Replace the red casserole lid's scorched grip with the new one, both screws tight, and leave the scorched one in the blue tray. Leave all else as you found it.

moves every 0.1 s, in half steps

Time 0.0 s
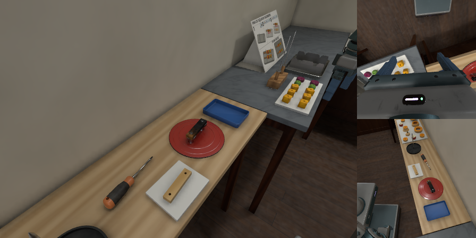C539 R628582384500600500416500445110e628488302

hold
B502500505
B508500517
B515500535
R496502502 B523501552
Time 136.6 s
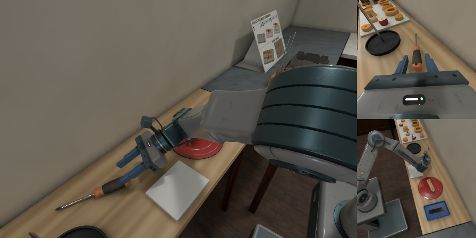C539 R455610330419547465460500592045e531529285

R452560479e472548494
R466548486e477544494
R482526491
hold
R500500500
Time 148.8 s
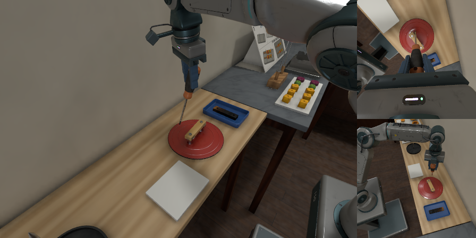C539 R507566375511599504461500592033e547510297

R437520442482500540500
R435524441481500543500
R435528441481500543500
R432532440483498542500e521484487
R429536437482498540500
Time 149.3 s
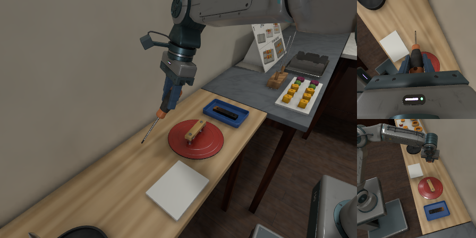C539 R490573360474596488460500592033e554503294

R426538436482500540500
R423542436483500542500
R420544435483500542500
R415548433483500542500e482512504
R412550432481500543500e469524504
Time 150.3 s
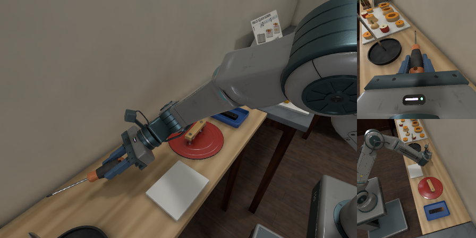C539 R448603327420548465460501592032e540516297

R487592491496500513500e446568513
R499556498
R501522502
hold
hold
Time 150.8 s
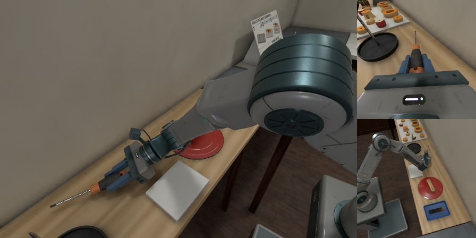C539 R446616325417543464460500592032e533526299

R501520502
R501536502
R501532502
R501516502
hold
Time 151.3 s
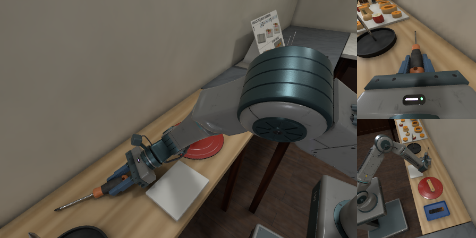C539 R446622326417543464460500592032e531529300

hold
hold
R502500499500500500512
hold
hold
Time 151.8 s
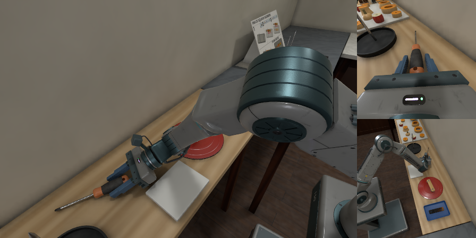C539 R446622326417543464460500592044e531529300

hold
R503496501502500499508
R515474508504500491500
R529452513509500478500
R532448511518500455500e541442448
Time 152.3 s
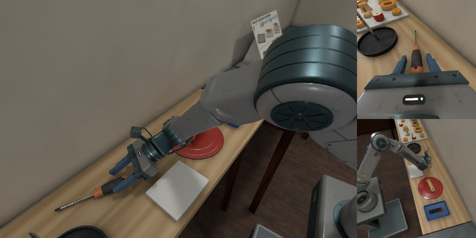C539 R450615327423554466460501592052e534523299

R529456508526500436500e530458427
R520460508532500426500e515484423
R506462508537500421500e487522428
R495464503539500418500e456566439
R481482494536502424500e437594464
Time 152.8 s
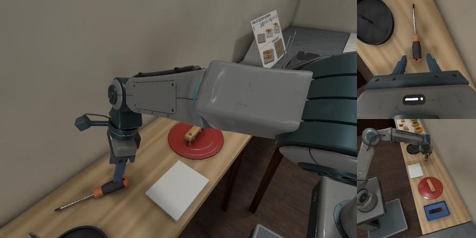C539 R452605328475596489460501591052e535524281

R470512488530502438500
R472528489520502459500
R485522492510500479500
R498506496
hold
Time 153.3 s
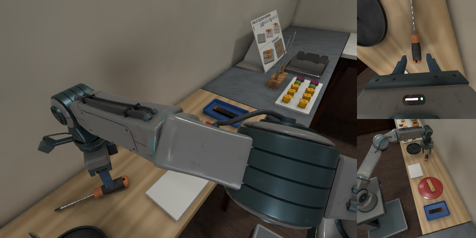C539 R448609326500600500460500592052e524541282

hold
hold
R499536498
R496568497
R496578497
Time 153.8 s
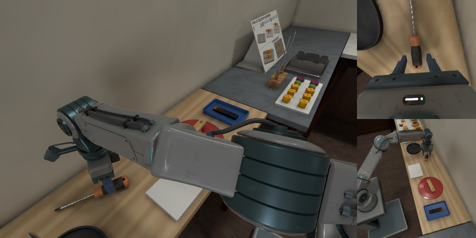C539 R447618326500600500460500592052e523544281

R497562499
R501534502
R501514502
hold
R502498499500500500460
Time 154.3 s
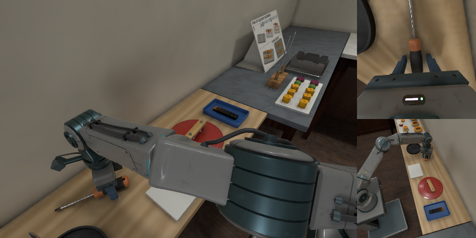C539 R448624326500600500460500592052e522547281

R500498500500500500460
R500498500500500500460
R500500500500500500490
R500500500500500500490
R500498500500500500490
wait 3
R500500500
hold
hold
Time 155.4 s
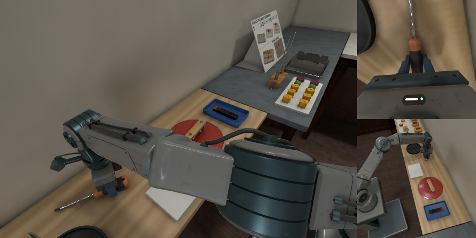C539 R447624326500600500460500592033e522547281

R500462500
R504428500500494500500e513472498
R521412494500458500500
R544428485500418500500
R570452479500392500500
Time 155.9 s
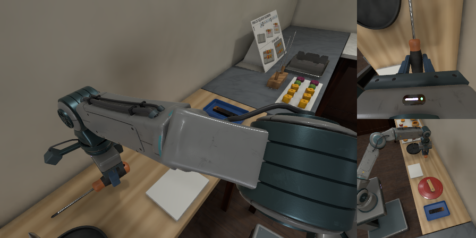C539 R451609325500600500435500576033e527537279

R591478477500382500500
R599496475500378500500e569410472
R602500476500378500500
R602502476501378497500
R597500479501376497500
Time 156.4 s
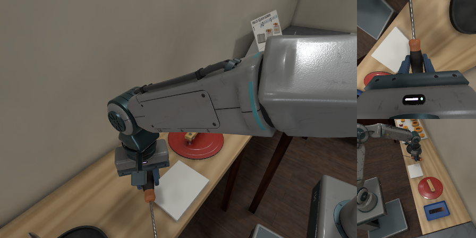C539 R479606318500600500406500467033e546513274

R572500482502376499500
R535500489500378500500e537466529
R477500503499378498500e492502533
R427500514501378497500e455530540
R399500521502378499500e439544548
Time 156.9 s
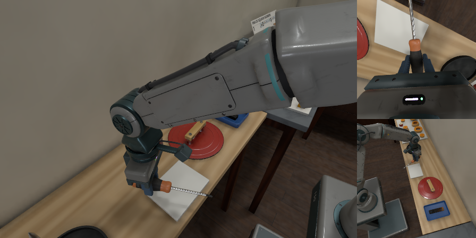C539 R476606317501600500488500401033e550507282

R397500522500378500500e438552551
R399502521498378501500e439560553
R405512520499382503500
R435542512501400502500
R466568504501424502500
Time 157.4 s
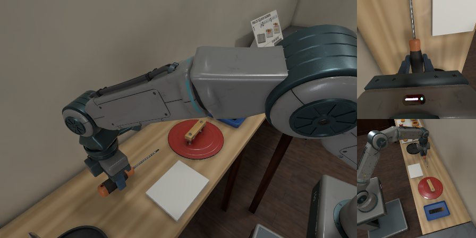C539 R455610322501600500573499432033e535523295

R487576497500456500500
R497564499
R502540499
R502518499501500502500
hold
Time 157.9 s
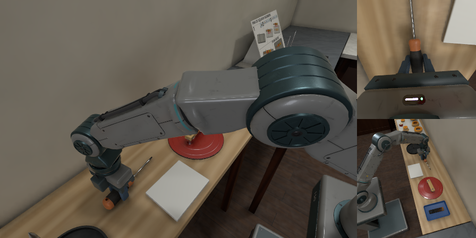C539 R454624322500600500585500447033e531528297

hold
R500500500500500500512
hold
hold
hold
R501494502
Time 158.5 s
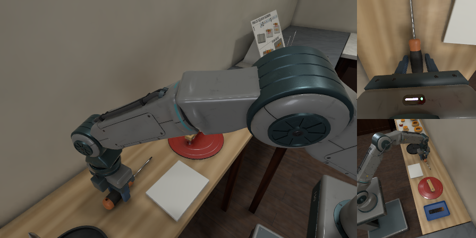C539 R454624322500600500585500447045e531528297

R504468500
R511436499
R526412494
R542402490e550436484
R555404488e560432481
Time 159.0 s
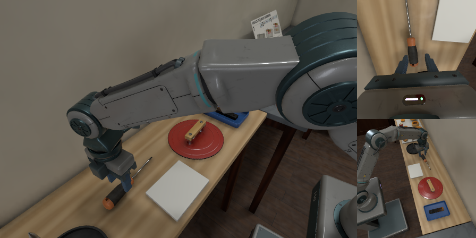C539 R458607321500600500585500447045e539518296

R561410488e564434484
R557422489
R547436490
R526464494
R508488498
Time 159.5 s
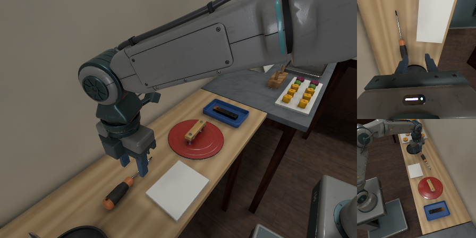C539 R471589318499600500585501448045e553505293

hold
hold
hold
hold
hold
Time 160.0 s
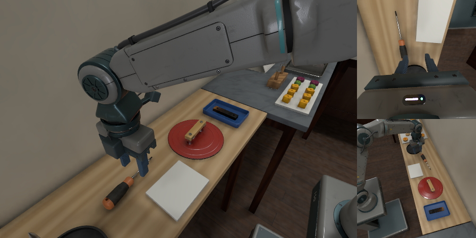C539 R471589318500600500585500448045e552505293

hold
hold
hold
hold
hold
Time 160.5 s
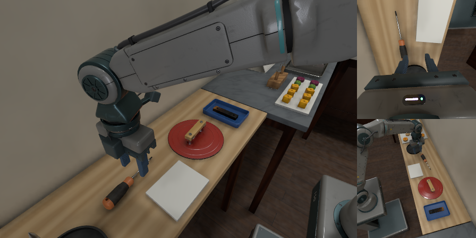C539 R471589318500600500585500448045e552505293

done
